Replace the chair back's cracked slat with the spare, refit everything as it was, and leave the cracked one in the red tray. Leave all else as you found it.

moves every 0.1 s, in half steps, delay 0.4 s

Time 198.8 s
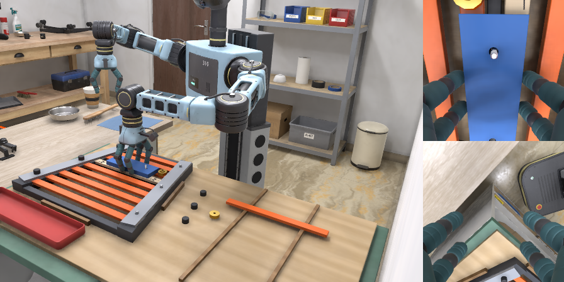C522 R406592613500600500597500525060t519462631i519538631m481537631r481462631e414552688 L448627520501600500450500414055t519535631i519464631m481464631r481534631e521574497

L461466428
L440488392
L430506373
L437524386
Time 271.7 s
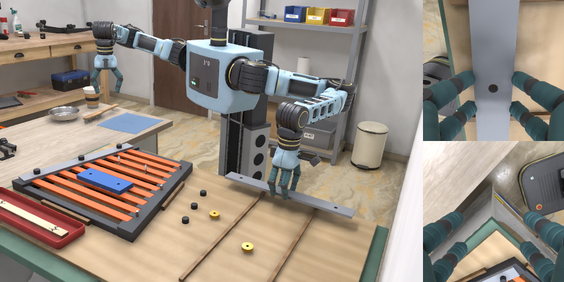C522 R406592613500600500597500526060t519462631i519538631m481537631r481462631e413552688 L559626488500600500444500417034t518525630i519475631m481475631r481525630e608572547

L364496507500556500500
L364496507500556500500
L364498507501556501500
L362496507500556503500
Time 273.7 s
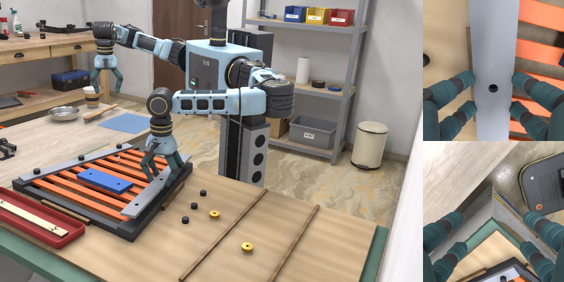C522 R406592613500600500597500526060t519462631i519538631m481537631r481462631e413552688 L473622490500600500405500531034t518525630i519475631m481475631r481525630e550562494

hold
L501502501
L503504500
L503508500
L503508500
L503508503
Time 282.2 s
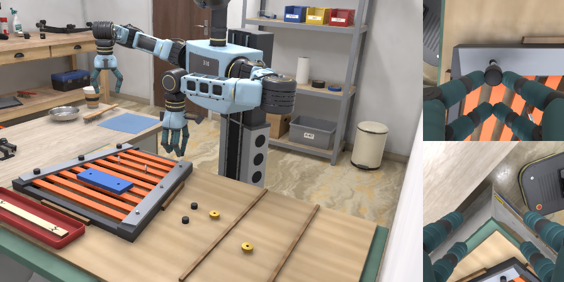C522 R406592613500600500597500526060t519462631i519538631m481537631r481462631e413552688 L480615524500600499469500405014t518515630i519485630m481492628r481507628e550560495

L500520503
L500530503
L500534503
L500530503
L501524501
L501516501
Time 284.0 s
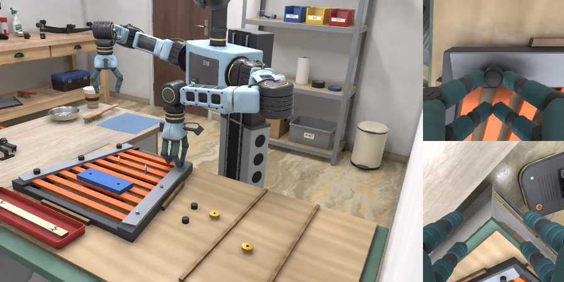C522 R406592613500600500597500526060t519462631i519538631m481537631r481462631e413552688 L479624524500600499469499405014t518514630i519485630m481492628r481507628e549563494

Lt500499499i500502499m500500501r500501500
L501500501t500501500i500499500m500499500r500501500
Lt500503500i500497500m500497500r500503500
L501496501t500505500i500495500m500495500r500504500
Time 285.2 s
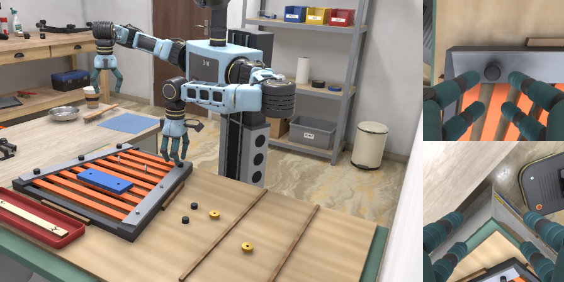C522 R406592613500600500597500526060t519462631i519538631m481537631r481462631e413552688 L480620523500600500469500405028t518522631i519478631m481482630r481517630e551562495

L545522359
L541538371
L531552406
L518556443
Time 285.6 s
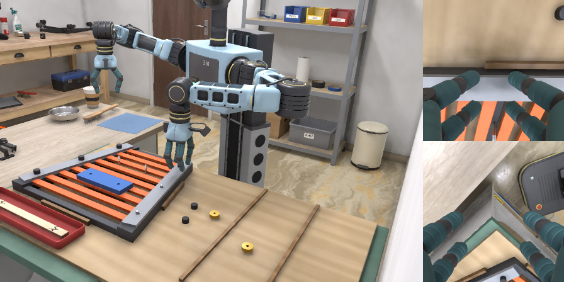C522 R406592613500600500597500526060t519462631i519538631m481537631r481462631e413552688 L486618500499600501469501405028t518522631i519478631m481478631r481521631e564563498

L511542474
L505524491
hold
hold
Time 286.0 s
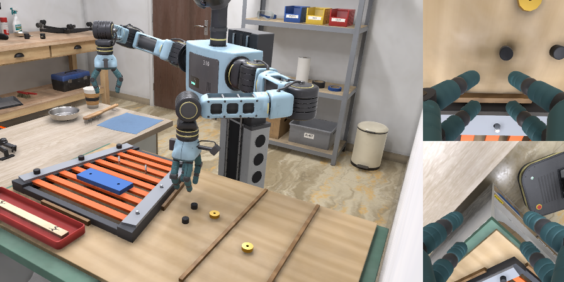C522 R406592613500600500597500526060t519462631i519538631m481537631r481462631e413552688 L492624481500600501469501405028t518522631i519478631m481478631r481522631e566565499

hold
hold
L499510504
L499522504499498499500
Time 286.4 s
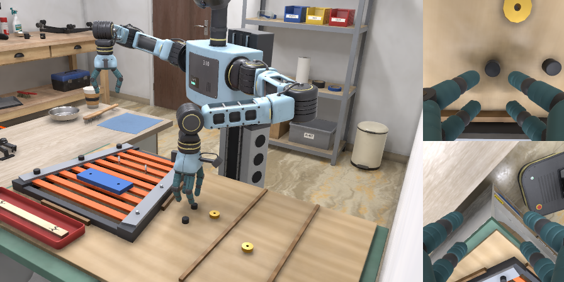C522 R406592613500600500597500526060t519462631i519538631m481537631r481462631e413552688 L493628479500600500469500405028t518522631i519478631m481478631r481522631e566565499

L499528504
L500528503
L500522503
L502516504
hold
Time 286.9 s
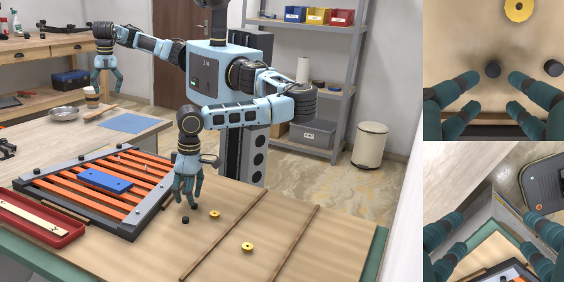C522 R406592613500600500597500526060t519462631i519538631m481537631r481462631e413552688 L493631479500600500470500405028t518522631i519478631m481478631r481522631e566566498

L501504501
hold
hold
Lt500496500i500504500m500505500r500495500
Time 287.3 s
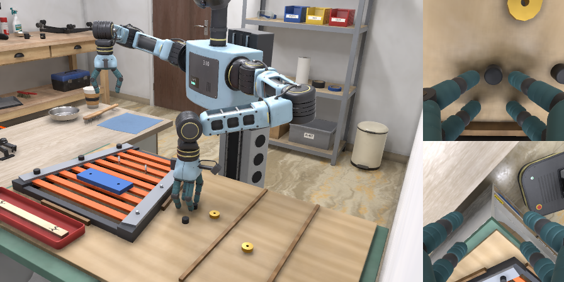C522 R406592613500600500597500526060t519462631i519538631m481537631r481462631e413552688 L492634479500600500470500404028t518522631i519478631m481478631r481522631e565566498

L501502501
Lr500495500
L501500501t500496501i500504501m500506500r500495500
Lt500496500i500504500m500506499r500496500
L501496499t500496500i500504500m500507499
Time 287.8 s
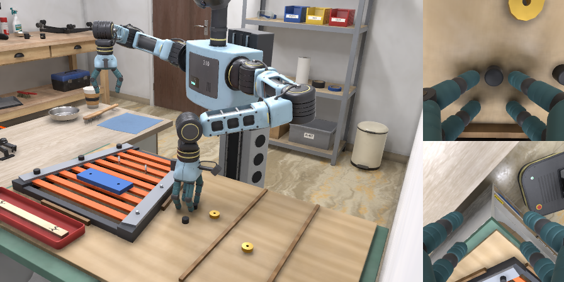C522 R406592613500600500597500526060t519462631i519538631m481537631r481462631e413552688 L492635479500600500470500405025t518521631i519480631m481478631r481520631e565566498

L501486499t500497499i500505498m500507498r500495498
L500468500t500492497i500513495m500513495r500487495
Re500500500 L499442504t500487494i500521490m500519491r500480490e500484500
L490420507t500486494i500522490m500518491r500482491
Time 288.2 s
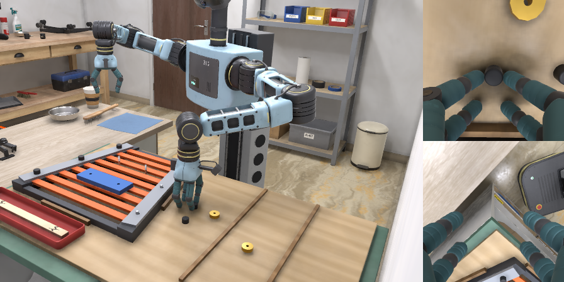C522 R406592613500600500597500526060t519462631i519538631m481537631r481462631e413552688 L492635479500600500470500405017t518516631i519484631m481481632r481515631e565566498

L471402516t500485494i500523489r500487493
L446396526i500523490
L414416539
L394446549t500486495
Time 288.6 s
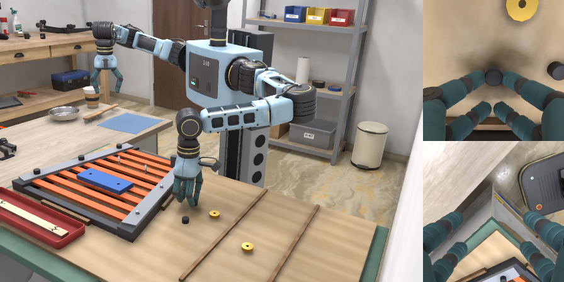C522 R406592613500600500597500526060t519462631i519538631m481537631r481462631e413552688 L492630479500600500470500405014t518515630i519485631m481493628r481505628e566566498

L395478550
L415500541
L447512527
L475516515t500487495i500521490m500511495r500489495
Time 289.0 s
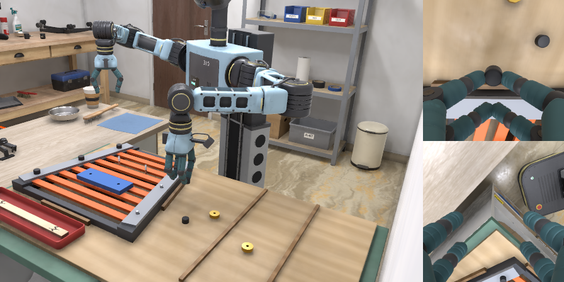C522 R406592613500600500597500526060t519462631i519538631m481537631r481462631e413552688 L485615482500600499470499404013t518514630i519485631m481493627r481504627e560562496

L493516507t500488495i500520491m500510496r500490496
L500512503i500519491m500509496r500491496
Lt500489496i500518492r500492496
Lt500490496m500508496
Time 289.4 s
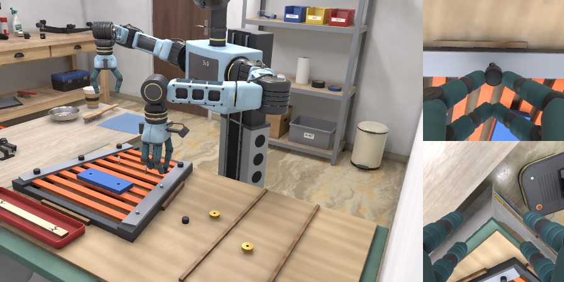C522 R406592613500600500597500526060t519462631i519538631m481537631r481462631e413552688 L470613489501600500470500404013t518514631i519485631m481493627r481504627e546560494

Li500517493m500507497r500493497
Lt500491496i500516493r500494497
Lm500506497
hold
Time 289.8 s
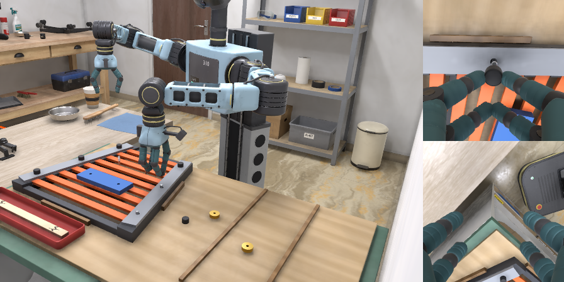C522 R406592613500600500597500526060t519462631i519538631m481537631r481462631e413552688 L469615490501600500470500404013t518514631i519485631m481493628r481504628e545561494

L503506500t500489496i500517492m500508496r500492496
L501518499t500488496i500520491m500511495r500490495
L501530499501500501500t500487495i500521490m500512494r500489494
L503534500
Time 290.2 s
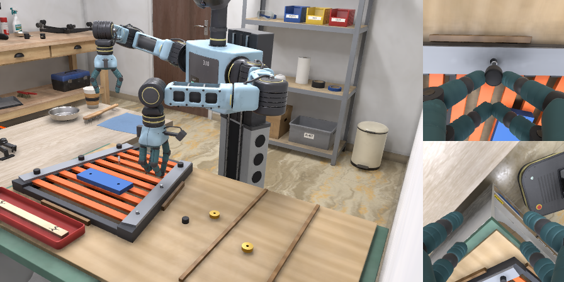C522 R406592613500600500597500526060t519462631i519538631m481537631r481462631e413552688 L468615490500600500470500405013t518515630i519485631m481493628r481505628e545561494

L501530501i500520491m500510495r500490495
L503524503t500488495i500519491r500491495e497502500
L501516501e497498500
L501512501t500489496i500518492m500509496
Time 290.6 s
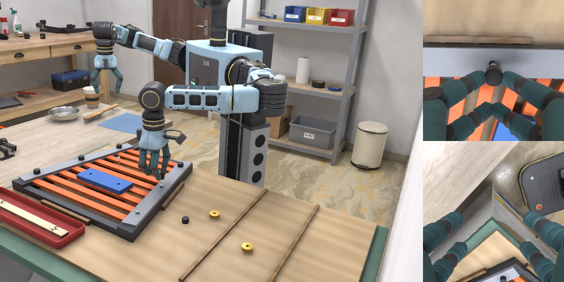C522 R406592613500600500597500526060t519462631i519538631m481537631r481462631e413552688 L468619489500600500470500405013t518515630i519486631m481493628r481504628e545562494

L501508501i500519492
L501506501
L501506501
L501508501
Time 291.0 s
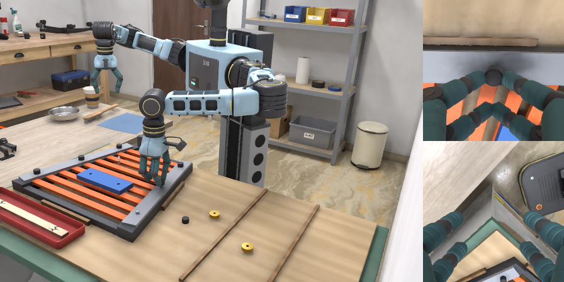C522 R406592613500600500597500526060t519462631i519538631m481537631r481462631e413552688 L469623489500600500470500405013t518515630i519485631m481493628r481504628e545562494

hold
hold
Li500518492r500492496
hold
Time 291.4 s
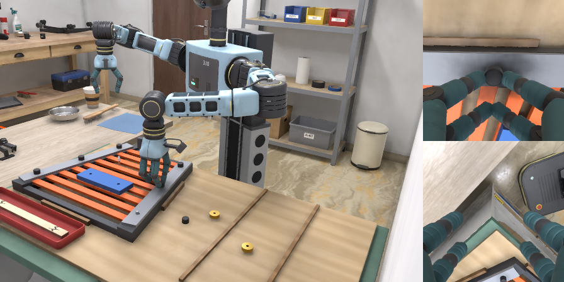C522 R406592613500600500597500526060t519462631i519538631m481537631r481462631e413552688 L469624489500600500470500405013t518515631i519485631m481493628r481504628e545562494

hold
L501500501t500494498i500509497m500504498r500496498
Lt500501500i500501500m500499500r500499500
Lt500502500i500498500m500498500r500502500
L501496501t500504500i500496500m500496500r500504500
L501480501t500506500i500493500m500492501r500511501
L506462497t500506500m500490502r500513502
